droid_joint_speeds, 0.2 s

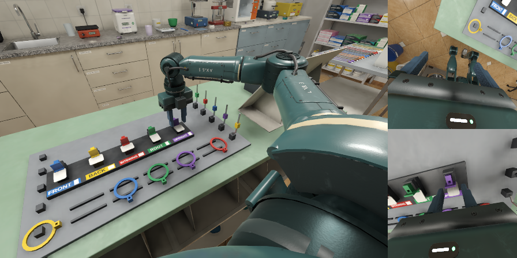R joints 91 57 -95 84 -88 87 36, 508 -363 74, -2 1 -100, -18 -98 0, 41. L joints 125 52 -95 114 120 -102 64, 363 206 285, 0 0 -100, 0 -100 0, 110. Torso joints 367. Base. Head -43 40. Camera 92 -58 465, 56 -52 -64, -68 -73 0

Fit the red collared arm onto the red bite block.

[0.29, 0.15, 0.14, 0.22, 0.08, 0.39, 0.07, 0.63, 0.00, 0.00, 0.00, 0.00, 0.00, 0.00, 0.00, 0.00, 0.000, 0.000, 0.000, 0.00, 0.00, 0.00]
